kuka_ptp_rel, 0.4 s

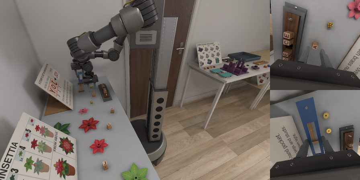R joints 24 -5 -6 78 -10 -103 -88, 557 -168 924, 0 0 -100, -96 -27 0, 43. L joints 66 -6 -112 69 -63 -16 96, 436 -11 867, 0 0 -100, 94 34 0, 36. Torso joints 939. Base. Camera 194 921 1441, -10 -84 -54, -99 11 1

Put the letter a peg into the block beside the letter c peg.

R: PTP_REL {A1 0.03, A2 0.00, A3 0.07, A4 -0.05, A5 -0.01, A6 0.02, A7 -0.05}
R: GRIP(33.0)
L: PTP_REL {A1 -1.02, A2 -0.38, A3 -0.61, A4 -2.05, A5 1.14, A6 0.12, A7 -1.47}
